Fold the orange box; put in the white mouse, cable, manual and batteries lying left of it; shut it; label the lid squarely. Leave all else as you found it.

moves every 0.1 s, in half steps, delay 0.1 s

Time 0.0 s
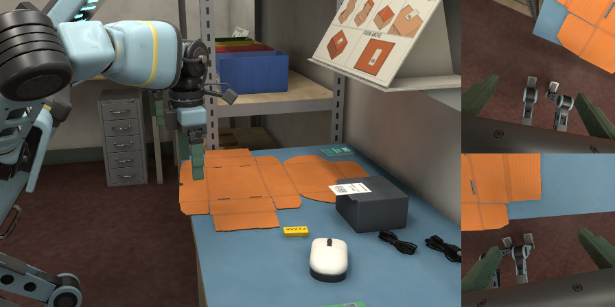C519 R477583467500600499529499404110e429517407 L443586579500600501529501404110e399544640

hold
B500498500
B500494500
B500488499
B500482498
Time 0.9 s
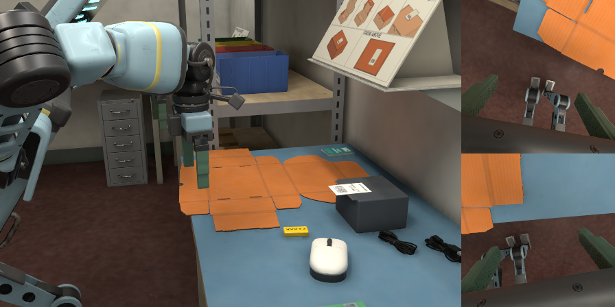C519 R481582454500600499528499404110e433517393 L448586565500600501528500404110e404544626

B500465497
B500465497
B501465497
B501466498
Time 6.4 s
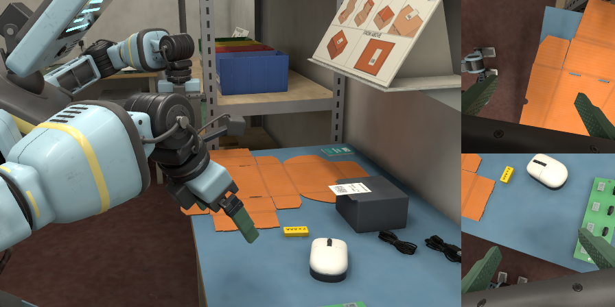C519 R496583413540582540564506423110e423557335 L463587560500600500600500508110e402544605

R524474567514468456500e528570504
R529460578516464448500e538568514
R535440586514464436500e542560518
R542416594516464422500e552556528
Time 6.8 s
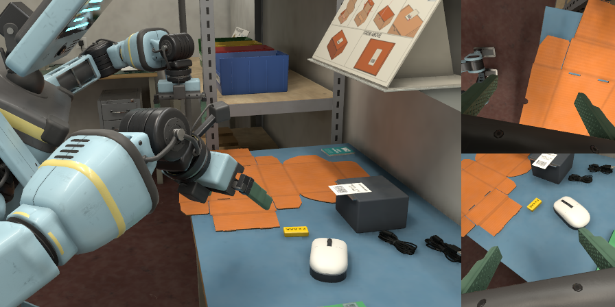C519 R502577428553561559580487442110e431571338 L463587560500600500600500508110e402544605

R543398590516466412500e551544531
R539386578514474406500e550534532
R530380563512482403500e545526533
R518390549510488407500e540522532
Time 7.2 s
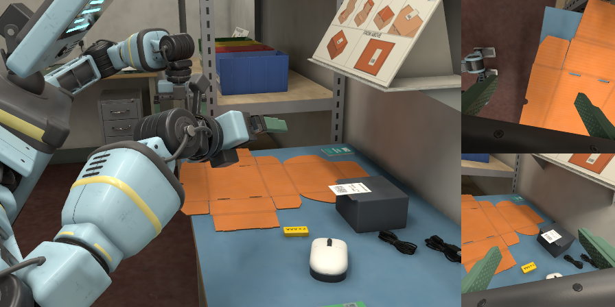C519 R510555446562515577568441457110e442580345 L463587560500600500600500508110e402544605

R509400538508492411500e536518531
R497412532506496415500e533516530
R487424530503498418500
R477436530499498420500
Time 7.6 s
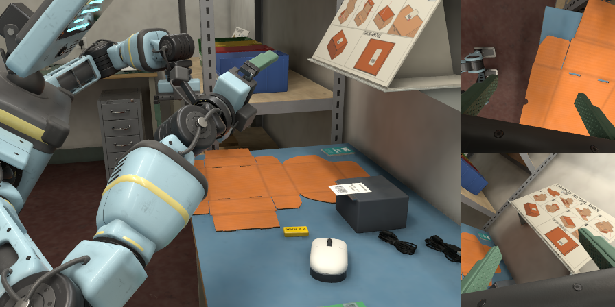C519 R511534455553474581521412458110e450583352 L463587560500600500600500508110e402544605

R469452531498496421500
R458466537496496422500
R448478544493494422500e530508533
R440490550491492422500e532508539
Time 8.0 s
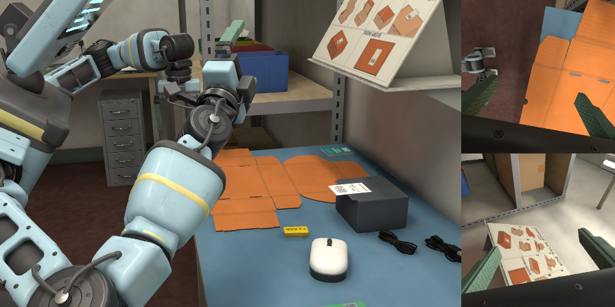C519 R503524463527452583468414460110e456585359 L463587560500600500600500508110e402544605

R434504555488492421500
R428518560488490418500
R426532564487486420500
R427544566484484419500
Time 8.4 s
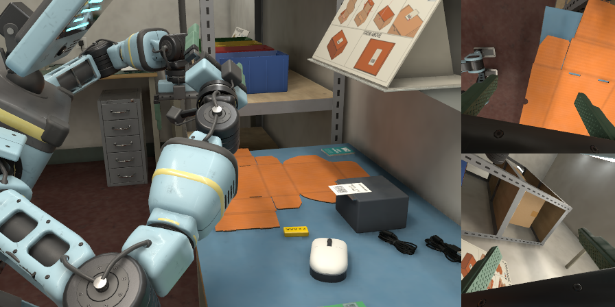C519 R489526476491454589427443463110e464585368 L463587560500600500600500508110e402544605

R427556566483482418500e536486551
R430566563483480418500e535486556
R436576561481478419500e534480557
R446584554479478420500e532470559
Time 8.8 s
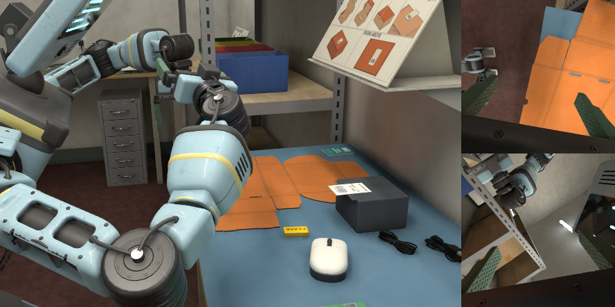C519 R473539490458482589411489456110e471581380 L463587560500600500600500508110e402544605

R457590546478476421500e529466558
R469590539476474423500e525464556
R481588532476474425500
R494586525474474429500
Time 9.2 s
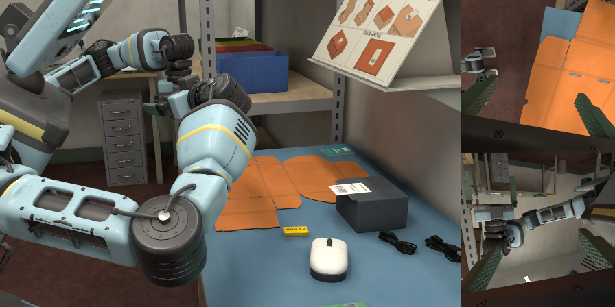C519 R465558500444527578427529438110e477574392 L463587560500600500600500508110e402544605

R507580515473476435500
R516574508473476438500e512462549
R524564502471478442500e509466548
R529554498470478445500e506462548
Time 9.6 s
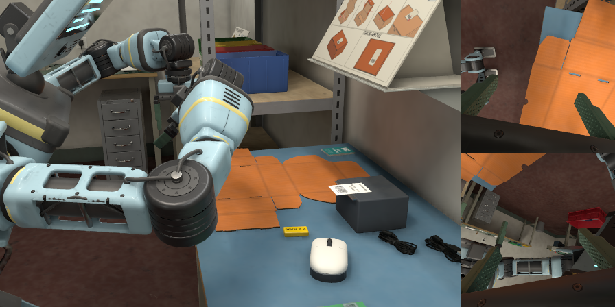C519 R467575502453566558459542419110e479566403 L463587560500600500600500508110e402544605

R535542496471480449500e503460543
R537534492472482453500e501466537
R540526490473484458500e499468536
R542520488472486461500e498470534
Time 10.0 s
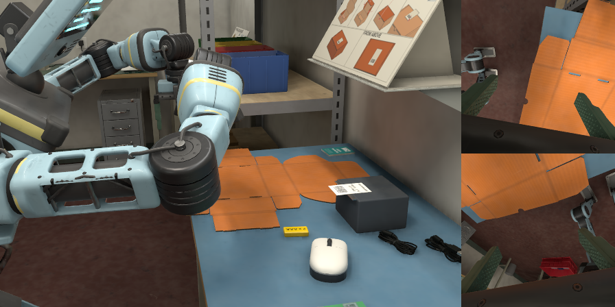C519 R474584501474590535487533407110e480559411 L463587560500600500600500508110e402544605

R539512488475488464500e497474530
R533504487477490470500e496472528
R532500489478492471500e496476521
R527498489481494475500e496480521
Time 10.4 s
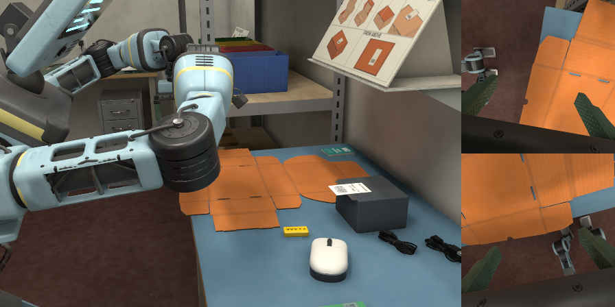C519 R482586498496599516502516401110e479553417 L463587560500600500600500508110e402544605

R526496491484494479500e496482518
R521494491487496483500e497484515
R517496492489498486500e497490510
R512496496491498492500e497492510
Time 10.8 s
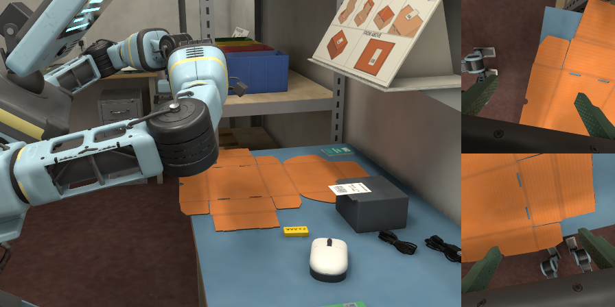C519 R487585496510599505507504400110e478550420 L463587560500600500600500508110e402544605

R508496497494498495500e498494511
hold
hold
hold
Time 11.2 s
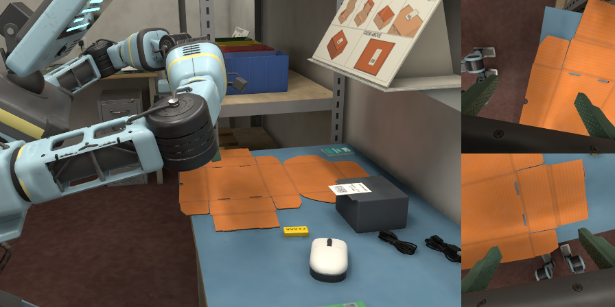C519 R488584496513599501508500400110e478549421 L463587560500600500600500508110e402544605

hold
R522526529500500500494e496492521 L493516498498500501479
R546552558500500503488e494502548 L486532495500500503460
R556564570501502504500 L486540498500500503466
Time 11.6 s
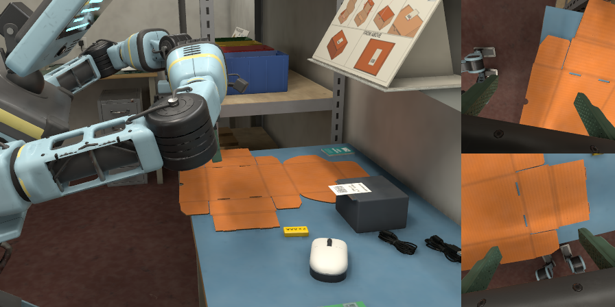C519 R492588499513599501508500400098e477549427 L462589559499600500600501508094e401545606

R556564570501502504494 L488538497500500503460
R555564569 L485538494
R553566566501500502500 L485538494500500503468
R540578550501500502500 L486538495
